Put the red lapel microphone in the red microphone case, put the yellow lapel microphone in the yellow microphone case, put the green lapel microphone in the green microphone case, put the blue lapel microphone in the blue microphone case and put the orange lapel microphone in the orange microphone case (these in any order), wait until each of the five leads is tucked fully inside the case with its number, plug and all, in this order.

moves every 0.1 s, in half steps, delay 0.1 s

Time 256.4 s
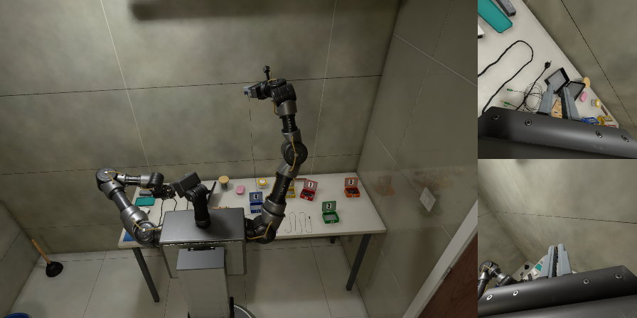C538 R499655575437533570574499567005e548687495 L387815580513567573578448534016e321745531

R471562433479488479500e512494459
R453560444479488481500e500492468
R442558455481488481500e489490477
R432556469483488481500e475486485
R429554483483488481500e466486500
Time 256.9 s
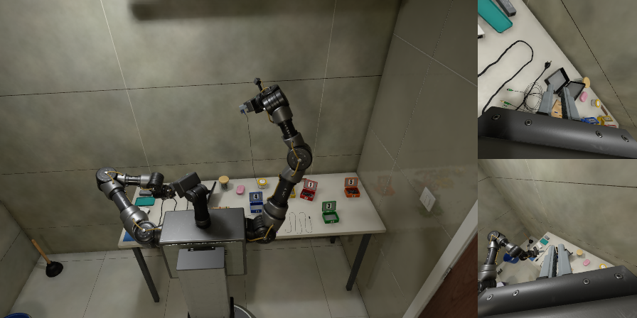C538 R489671561438555555566500575005e547685488 L387815580513567573578448534016e321745531

R428556500485488483500e463490520
R431554515489488487500
R439554529496486490500
R450552537500484492500
R471534525
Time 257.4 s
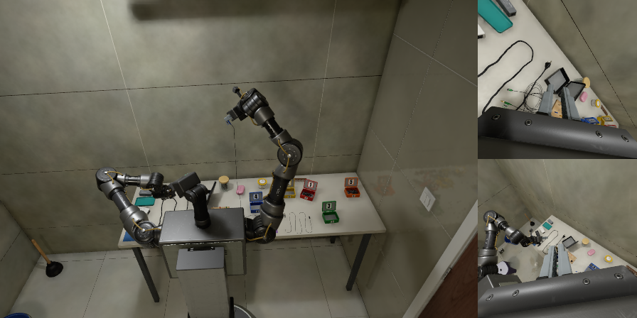C538 R471685563441568543557499582005e540685497 L387815580513567573578448534016e321745531

R490510508502496498500
R500498496
hold
hold
hold
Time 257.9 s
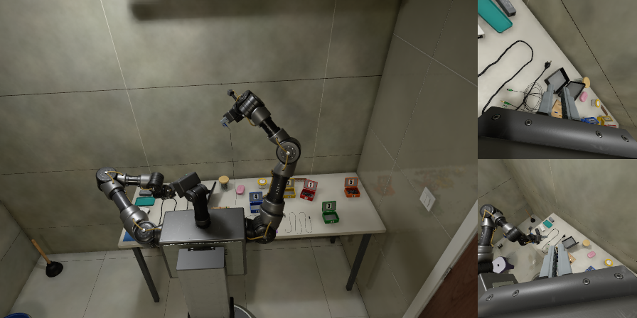C538 R469688565440569541554497584005e540685498 L387815580513567573578448534016e321745531

R500502504
R500500504
hold
hold
hold
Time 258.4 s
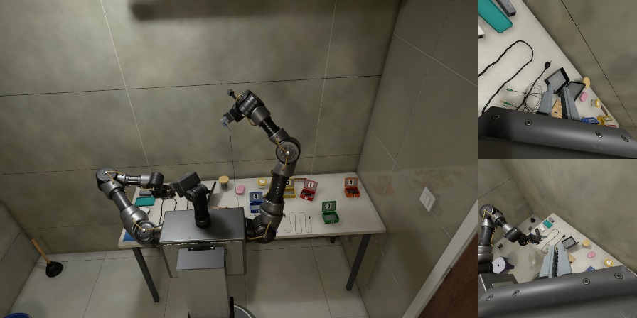C538 R469688566440569541554497584005e539685498 L387815580513567573578448534016e321745531

hold
R491524522502490496500
R482548545506480492500
R489562561505476490500
R505562564507476490500
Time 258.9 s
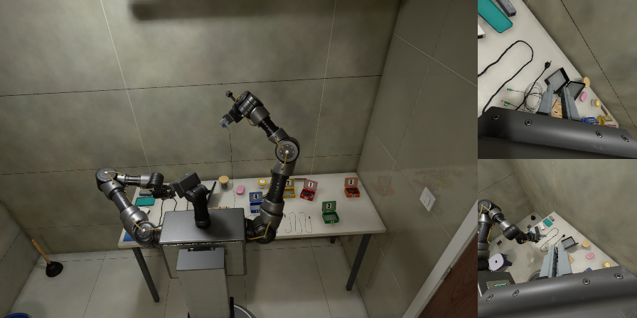C538 R467694571440570537546493588005e539688505 L387815580513567573578448534016e321745531

R527560555508478492500
R544558542508482492500
R559556527508484492500
R565556515509486490500
R566558499507486490500
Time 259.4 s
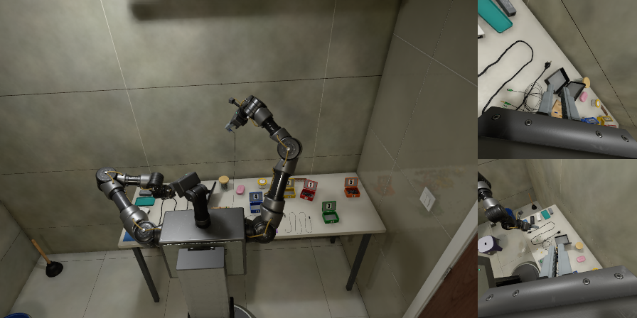C538 R476710583440573531529484594005e548694511 L387815580513567573578448534016e321745531

R563558481507488490500
R558556463507488490500
R550552449505488490500
R537552440505488490500
R523552435505488490500
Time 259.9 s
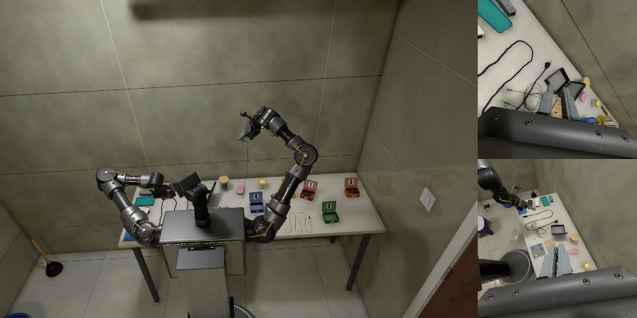C538 R491725576443576530516475595005e566702505 L387815580513567573578448534016e321745531

R507554430506488492500
R495552430506488492500
R479552433506486492500
R465552440505486490500
R451552450503488490500e494496502
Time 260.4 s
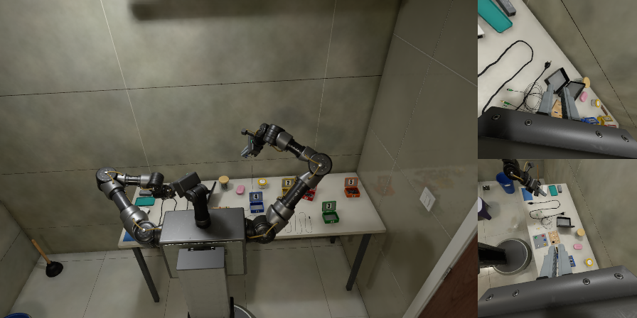C538 R490739558446579529503468595005e575708500 L387815580513567573578448534016e321745531

R440552463504488492500
R435554477506486492500
R433556491506486492500
R436556511506486492500
R441556527506486494500
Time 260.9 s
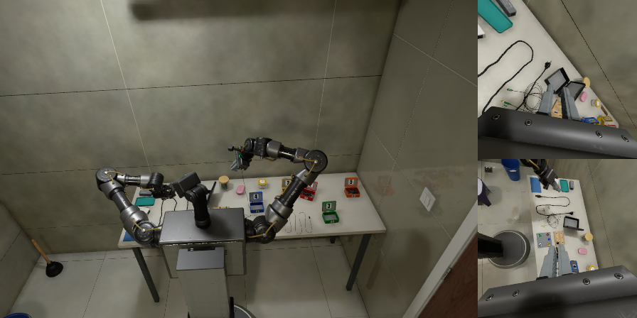C538 R474754551450582526490464593005e566705509 L387815580513567573578448534016e321745531

R450558543506486494500e447498555
R463558554506486492500
R481558561506486492500
R499558564506486492500
R521558563508486492500
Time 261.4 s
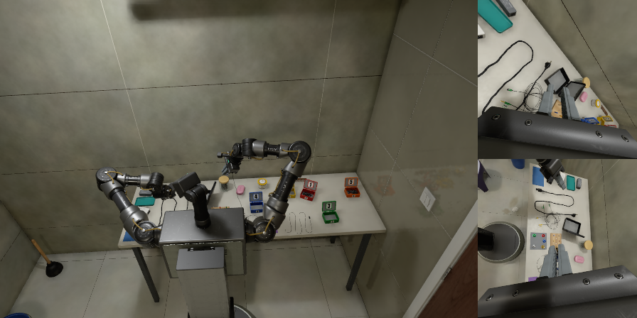C538 R464769564453585524475461589005e555707523 L387815580513567573578448534016e321745531

R537558556508486492500
R550558546505486490500
R560556531503486490500
R567554515503486488500e530522497
R572556498503486488500e535518488
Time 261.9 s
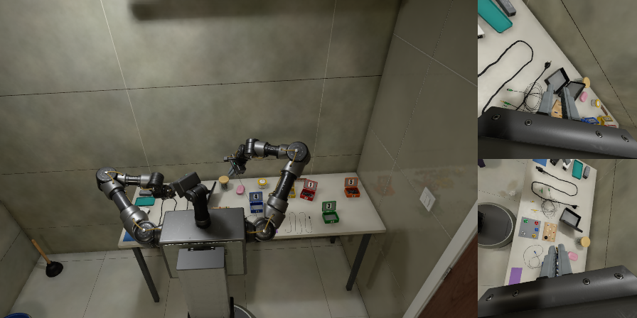C538 R476784576457588522460460582005e560715527 L387815581513567573578448534016e321745531

R569554481501486488500
R564554467501488488500
R554556453499490488500
R541554444498494490500
R527556437496496490500
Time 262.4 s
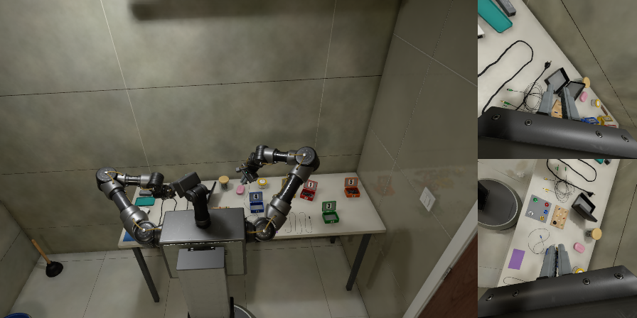C538 R492799568464592518447464577005e570721523 L387815580513567573578448534016e321745531

R511554433496498490500
R493556432496500490500e481498517
R479552439496500490500
R482532461
R491512486498500498500
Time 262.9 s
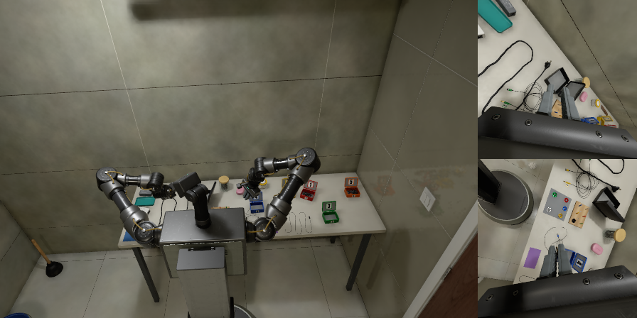C538 R492813552472595515444471577005e566721527 L387815580513567573578448534016e321745531

R500500498
hold
hold
R482518497492522500500
R466536494484544501500
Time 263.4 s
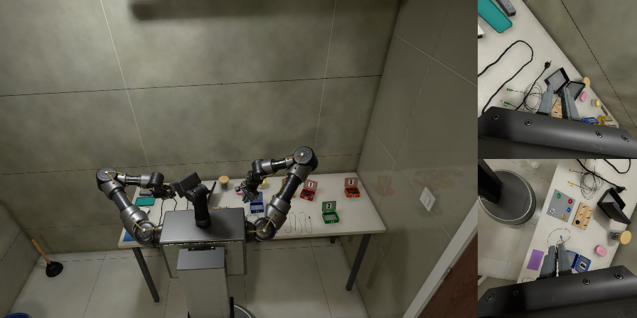C538 R492813551472595514445472579005e564721529 L387815580513567573578448534016e321745531

R458540498482558501500
R460534508482564503500e438502541
R465530514480568505500e444504535
R471528515480568505500
R473528521482568505500
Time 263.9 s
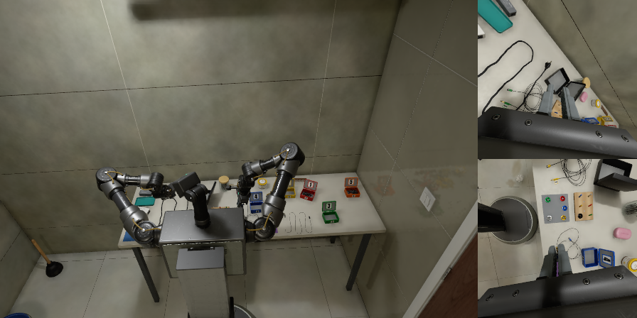C538 R481823553477597511496487599005e548723540 L387815581513567573578448534016e321745531

R475528525484568503500
R477528527484568503500
R481528529484570503500e465518524
R486528531484570503500e469520522
R488528531486568503500e473522519
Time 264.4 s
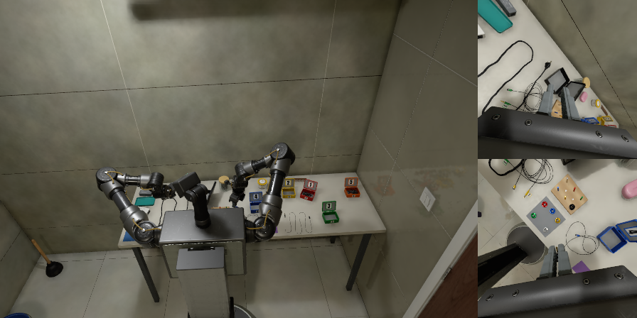C538 R476830560481598509556503583005e539728547 L387815581513567573578448534016e321745531

R492530532486568503500
R498528534486570501500
R502528534486570501500
R504528532488570501500
R505528530490570500500e489524513
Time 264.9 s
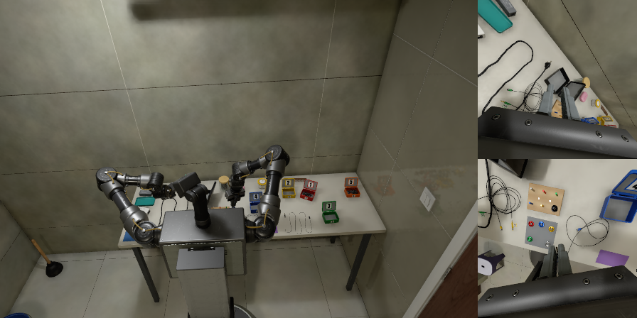C538 R475838568485599507594512533005e535737552 L387815581513567573578448534016e321745531

R509528530490568500500
R513528527490568500500
R517528527490570498500
R521528525490570498500
R523528521490570498500
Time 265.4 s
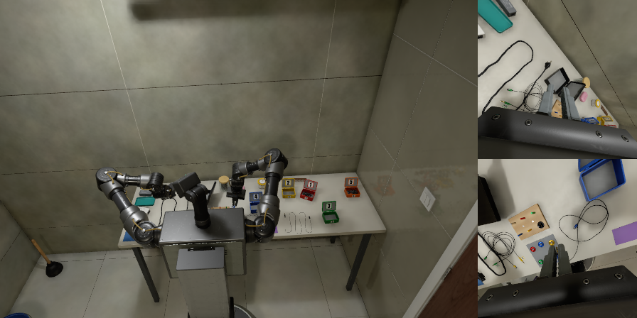C538 R478845576490599506595512470005e534744555 L387815580513567573578448534016e321745531

R523528519492570498500e508526506
R525528517492570498500e506526506
R527528513492570498500e510526503
R528530509494570498500
R528530507494570496500
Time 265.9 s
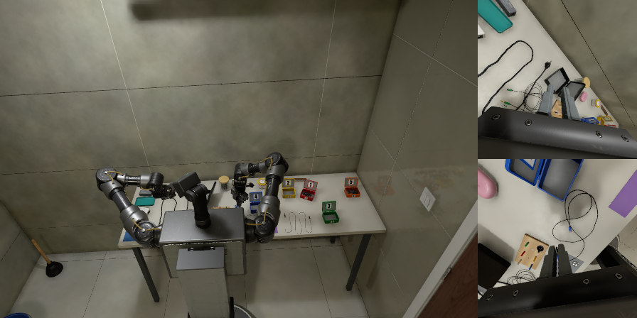C538 R484853580493600503558506419005e537752556 L387815580513567573578448534016e321745531

R528528505494570496500
R528528501494570496500
R526528499496570496500
R526528495496570496500e514524499
R526528493496570496500e512526499
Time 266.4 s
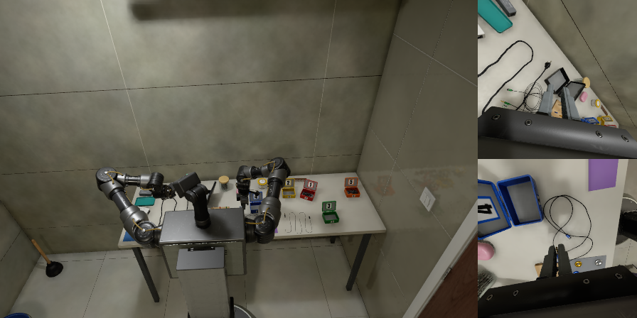C538 R491861581498600501498501400005e540760556 L387815580513567573578448534016e321745531

R525528489498570498500e516526497
R525528487500570498500
R523528483500570498500
R523530479498572500500
R521528479500570500500
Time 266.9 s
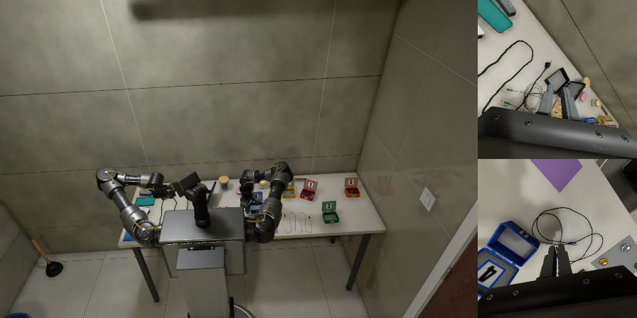C538 R498868577500600500438500421005e546768555 L387815580513567573578448534016e321745531

R519528475500570500500
R513528471500570500500e520530491
R511528473500568500500e518528491
R507524478500558500500e514520493
R505516482498544500500
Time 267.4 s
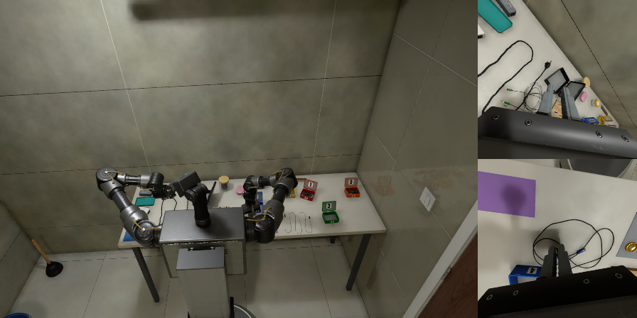C538 R502876571500600500404500472005e551776552 L387815580513567573578448534016e321745531

R503508490498524500500
hold
hold
hold
hold
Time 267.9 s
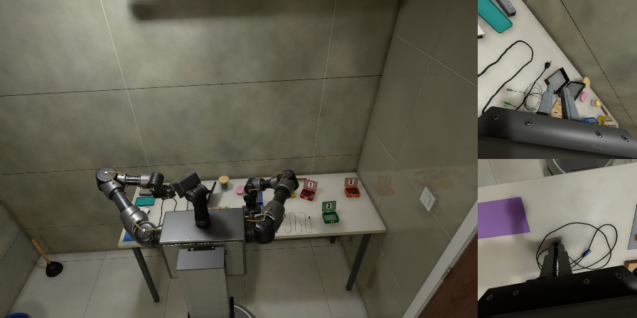C538 R502877569500600499401500487005e552777552 L387815580513567573578448534016e321745531

hold
R500498498
hold
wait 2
R512502505502494500500
R525504511502488500500
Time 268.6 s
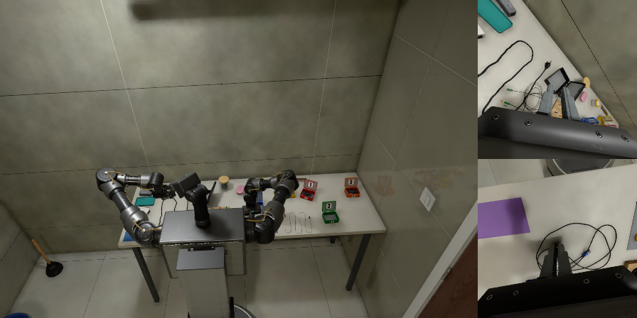C538 R503877569500600499401500486005e552777552 L387815580513567573578448534016e321745531

R533504512500486500500
R531504510500486500515
R518502507
R506500504500496500500
hold
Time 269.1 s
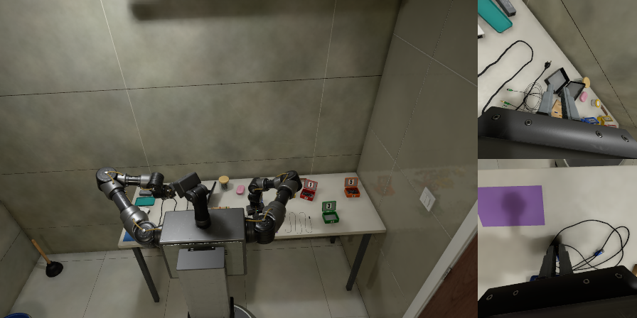C538 R509878571500600500403500476020e556777550 L387815580513567573578448534016e321745531

R500496500
R500482500500496500500
R498464500500488500540
R496456498500472500540
R492460498500456500540
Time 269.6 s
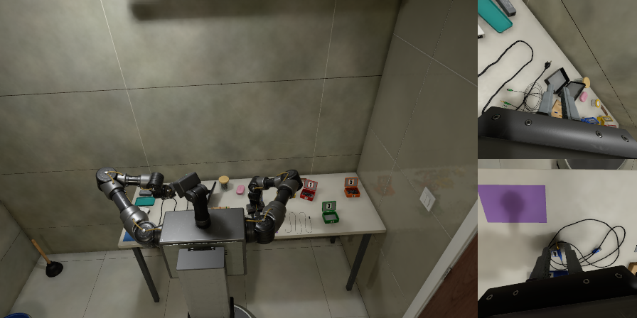C538 R509873572500600500405500470041e557773550 L387815581513567573578448534016e321745531

R490470500500444500540e492470504
R488482501500438500540e488474507
R486490501500434500533e486482507
R486492501500434500500e486486507
R486490501500432500500e484486507
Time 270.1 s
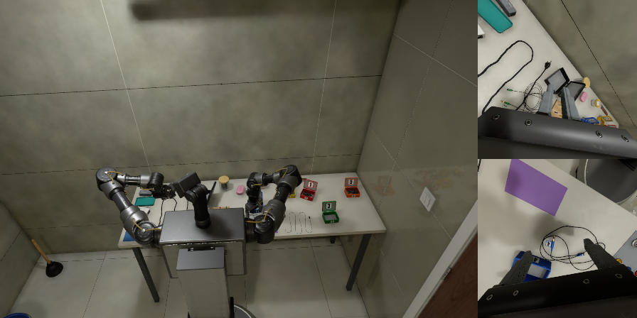C538 R506867572500600500434500425110e554767551 L387815580513567573578448534016e321745531

R486490501500434500500e486482507
R488494501500434500500e482484507
R486492501502434500500
R486490501502434500500
R486492501500432500500
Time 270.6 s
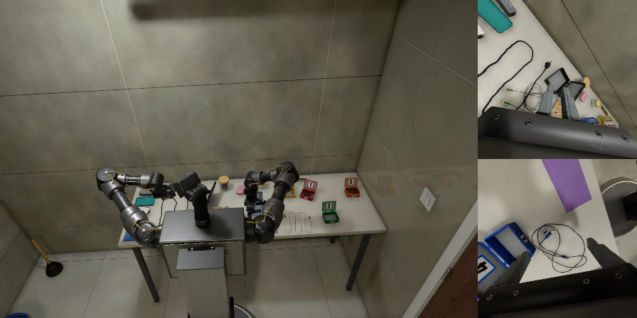C538 R502865572500600500488500401110e550763553 L387815581513567573578448534016e321745531

R486492501500434500500
R488492501500436500500
R490492500500448500500e488482503
R492494500500462500500e488482503
R496498500500480500500e492492502
